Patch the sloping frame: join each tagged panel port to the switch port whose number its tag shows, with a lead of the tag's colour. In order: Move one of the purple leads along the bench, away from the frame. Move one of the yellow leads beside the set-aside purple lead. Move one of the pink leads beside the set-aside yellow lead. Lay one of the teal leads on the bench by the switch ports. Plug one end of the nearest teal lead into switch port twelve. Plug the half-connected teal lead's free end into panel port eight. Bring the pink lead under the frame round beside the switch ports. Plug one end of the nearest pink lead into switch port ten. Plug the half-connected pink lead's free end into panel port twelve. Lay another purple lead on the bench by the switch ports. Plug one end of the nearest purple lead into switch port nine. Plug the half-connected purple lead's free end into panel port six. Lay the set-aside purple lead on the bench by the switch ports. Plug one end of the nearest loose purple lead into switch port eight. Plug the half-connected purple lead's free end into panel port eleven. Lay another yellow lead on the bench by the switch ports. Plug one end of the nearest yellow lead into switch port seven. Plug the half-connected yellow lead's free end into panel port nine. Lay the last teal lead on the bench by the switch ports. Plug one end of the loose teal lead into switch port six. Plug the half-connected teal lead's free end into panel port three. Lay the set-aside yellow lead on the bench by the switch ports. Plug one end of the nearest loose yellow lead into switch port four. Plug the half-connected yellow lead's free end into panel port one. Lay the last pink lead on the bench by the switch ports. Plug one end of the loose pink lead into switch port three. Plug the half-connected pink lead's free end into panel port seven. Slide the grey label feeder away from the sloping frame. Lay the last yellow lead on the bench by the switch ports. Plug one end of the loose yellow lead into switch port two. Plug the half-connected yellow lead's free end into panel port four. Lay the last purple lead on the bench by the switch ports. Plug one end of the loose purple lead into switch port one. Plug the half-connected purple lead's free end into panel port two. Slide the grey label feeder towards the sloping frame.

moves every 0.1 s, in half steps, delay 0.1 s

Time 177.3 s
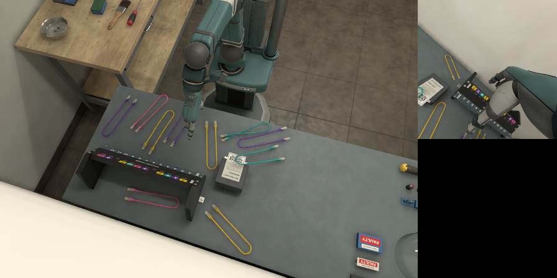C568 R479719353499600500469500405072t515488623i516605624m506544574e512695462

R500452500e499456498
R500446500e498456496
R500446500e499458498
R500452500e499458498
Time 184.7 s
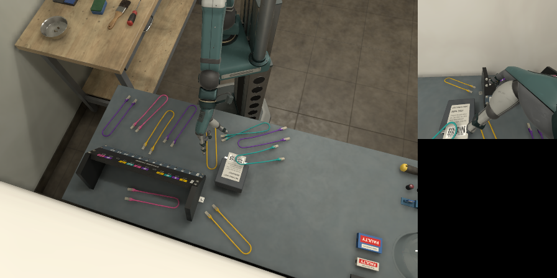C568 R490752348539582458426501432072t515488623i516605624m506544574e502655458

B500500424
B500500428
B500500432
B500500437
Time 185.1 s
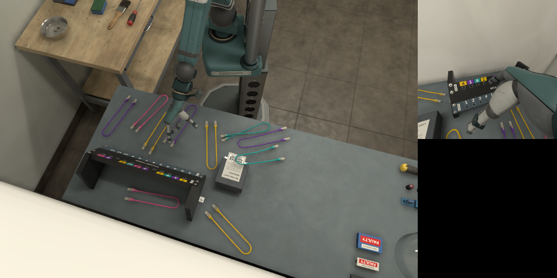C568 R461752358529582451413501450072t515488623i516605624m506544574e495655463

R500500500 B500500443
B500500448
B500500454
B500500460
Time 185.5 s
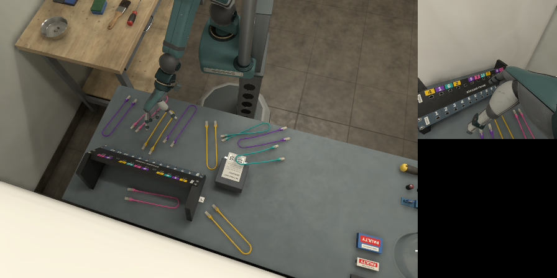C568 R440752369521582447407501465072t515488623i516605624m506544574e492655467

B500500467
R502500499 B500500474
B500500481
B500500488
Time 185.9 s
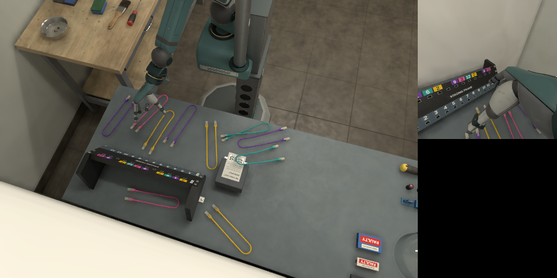C568 R430752377516582445404501473072t515488623i516605624m506544574e490655470

hold
hold
hold
R508510498502494504500 B500500500
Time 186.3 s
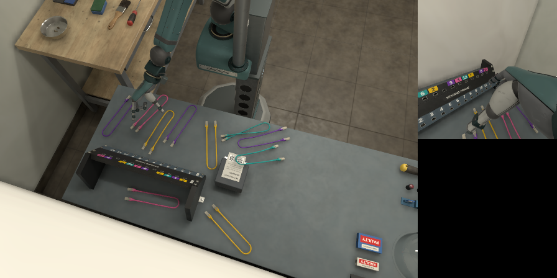C568 R428752378515582445403501475072t515488623i516605624m506544574e489655471

R518522496504488509500
R531536494508482512500
R539548493510476517500
R552564489513466523500
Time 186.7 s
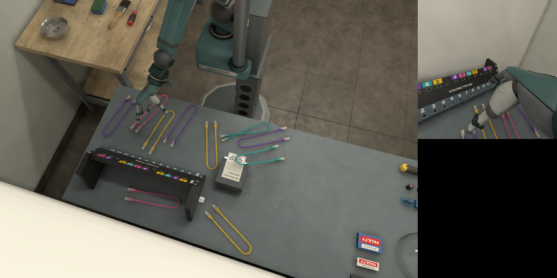C568 R433758377515585450406496465072t515488623i516605624m506544574e489655469

R562574486513460527500
R568578486514458529500
R567576486514460529500
R558566488510464526500
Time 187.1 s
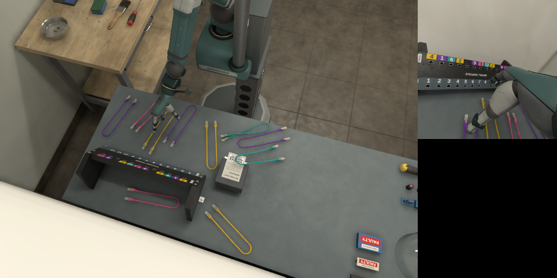C568 R445773375509592462422483440072t515488623i516605624m506544574e487659461

R549556490508470521500
R536540492505478515500
R524526495504486509500
R514512498
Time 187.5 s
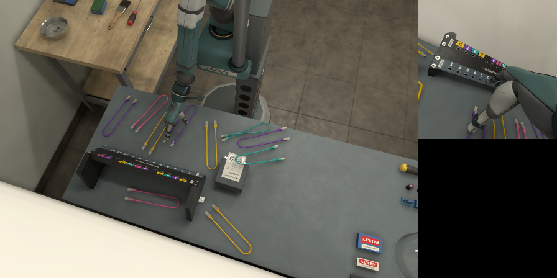C568 R453783374503595468437477426072t515488623i516605624m506544574e485663452

R506504499501498502500
hold
hold
hold
R504514489500498500500
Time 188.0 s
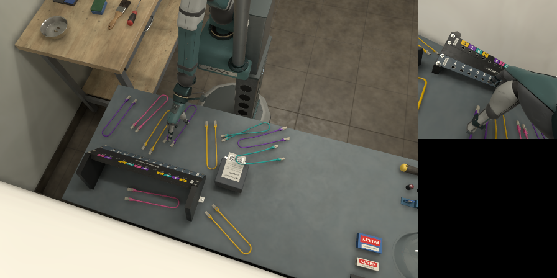C568 R454785374502595469440476424072t515488623i516605624m506544574e485664451

R508532479
R510548469500496500500
R512554464500494500500
R513556463500494500500
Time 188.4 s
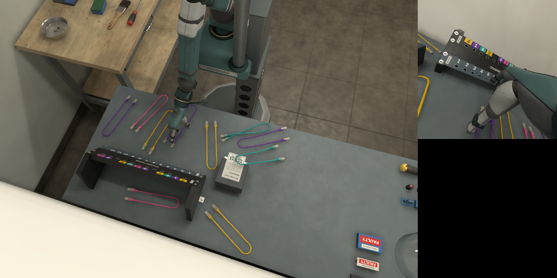C568 R456791370503595469441476423072t515488623i516605624m506544574e484669445

R513556463500494500500
R513548467
R510536475498496501500
R506520489
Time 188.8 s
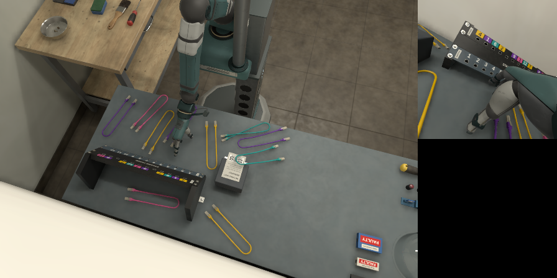C568 R458801363504595469444477420072t515488623i516605624m506544574e482678435

R503506496
hold
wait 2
R500502500
R500504500
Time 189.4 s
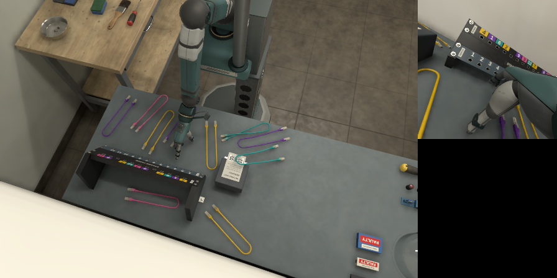C568 R459804361504595469446476420072t515488623i516605624m506544574e482680432

R500504500
R500504500
R501504502
R501506502
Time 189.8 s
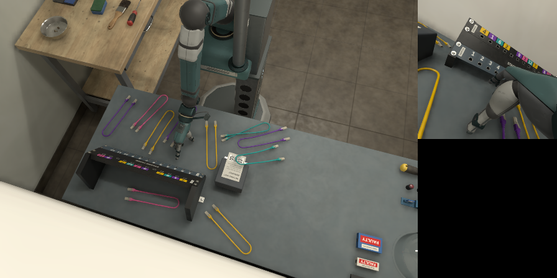C568 R459805361504595469446476420072t515488623i516605624m506544574e481681432

R500506500
R500504500
R500504500
R500504500
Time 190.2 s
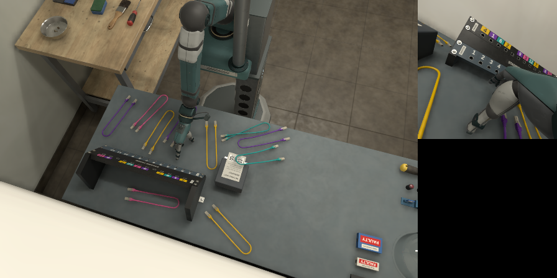C568 R459806361504595469446476420072t515488623i516605624m506544574e481682431

R500506500
R500508500500500500500
R500500500
hold
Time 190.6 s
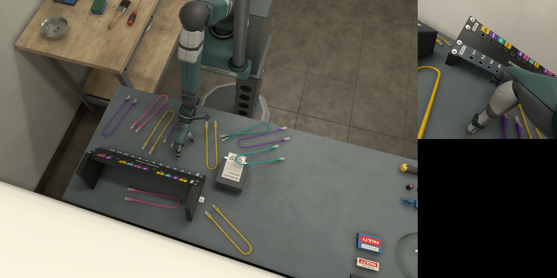C568 R459806360504595469445476420072t515487623i516605624m506544574e481682431

hold
hold
hold
hold
R499482503t500510501i500485501
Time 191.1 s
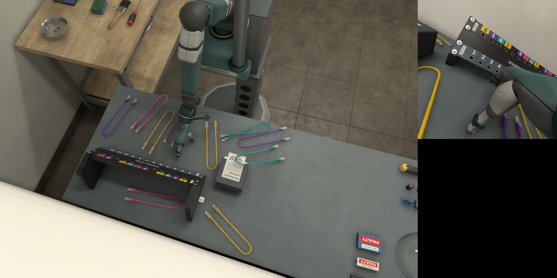C568 R459806360504595469445476420072t515488623i516605624m506544574e481682431

R499460503t500512501i500483499
R493434503499502498500t500513501i500485496
R482422509498506496500t500510497
R446436526497520493500t500506498i500498496
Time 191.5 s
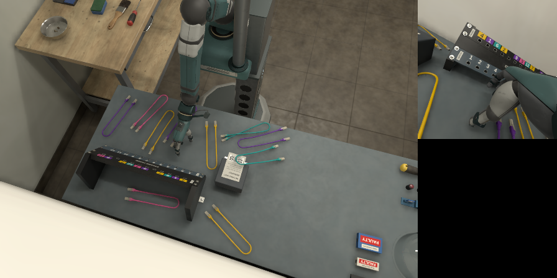C568 R459799361504595469445476420052t515499624i516588623m506544574e483676436

R407462546496532486500t500506494
R381486558494542483500t500505501i500495500m500500499
R374496561492544484500t500499501i499500500m500499500
R373500564491544485500t500502499i500499500
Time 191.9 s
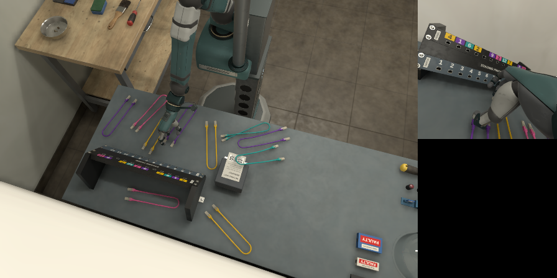C568 R446790367505594466431479431043t516507621i516586619m506544574e479670445

R370500566491544485500t498500496i499502499
R370502566491544485500i500501499
R370502566489544485500t500499498
R369502568490542487500
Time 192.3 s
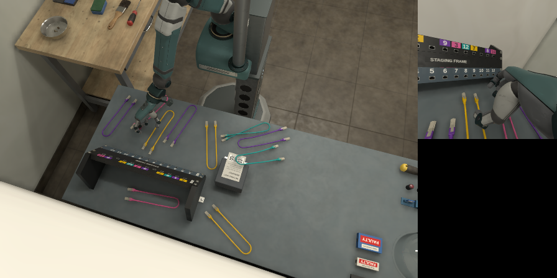C568 R420789379505591458411485457041t515508620i515585619m506543574e469672451

R369502568488542488500
R369502568488542488500
R370502568488540488500
R371502569486540489500
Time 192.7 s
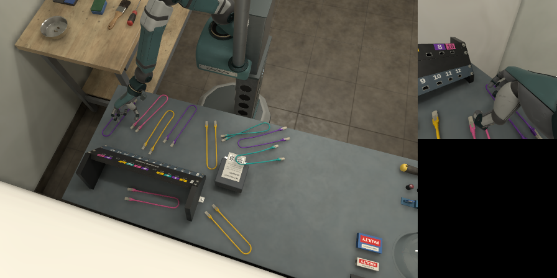C568 R391790392499586449401493490042t515507619i515586619m506543574e458675456

R371502569484538490500
R373502569484538490500
R372502567485536492500
R374502566485534492500
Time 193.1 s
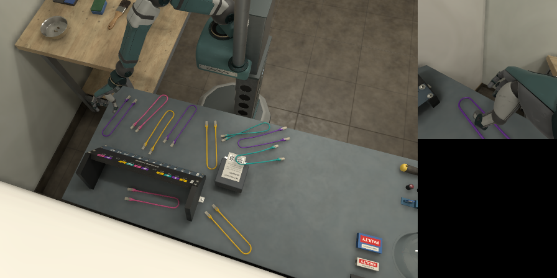C568 R364790405491580441402502518042t515507619i515586619m506543574e448682461

R380504565485532492500
R395502558488528493500
R412502548489522496500
R436502537492516497500
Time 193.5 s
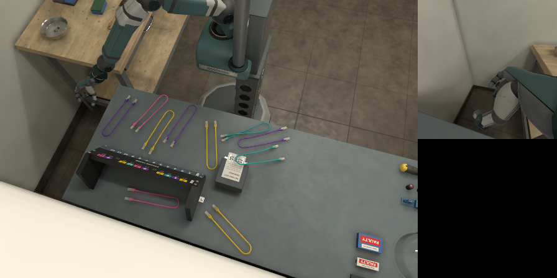C568 R343790415484576437408511537042t515507619i515586619m506543574e439691466

R457502527495512498500
R478500515
hold
hold
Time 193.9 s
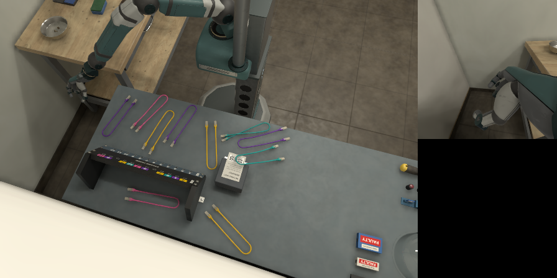C568 R330790421479573435412515546042t515507619i515586619m506543574e435696468

hold
B498500500
B492500500
B484500500
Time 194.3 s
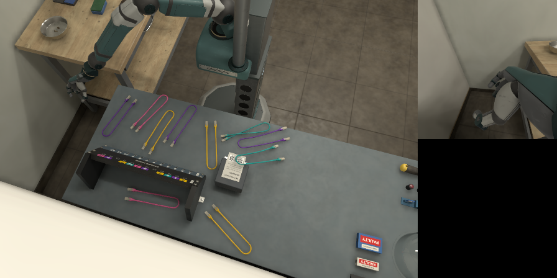C568 R330790422478573435412515546042t515507619i515586619m506543574e435696468

B475500501
B466500501
B458500501
B451500501
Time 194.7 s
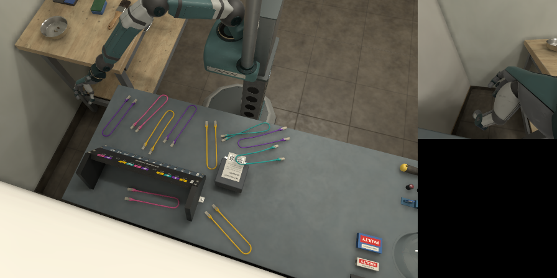C568 R339790418479573435412515546042t515507619i515586619m506543574e444696465

B444500501
B438500501
B434500501
B431500502
